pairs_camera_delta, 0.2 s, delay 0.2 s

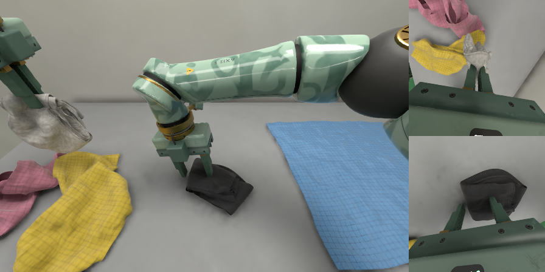R -20 83 396, 24 78 57, 95 -8 -30, 54. L -320 -69 318, 0 70 71, 1 -71 70, 7. Base. Head 0 40. Camera 498, 0 -76 -64

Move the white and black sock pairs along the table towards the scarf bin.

R: position x=+0 y=+4 z=+3 rotation rx=+0.0 ry=-0.1 rz=-0.1 | L: position x=+0 y=+0 z=+0 rotation rx=+0.0 ry=-0.1 rz=-0.1 grip=-7 | base forward=+0 left=+0 turn_left=+0.0
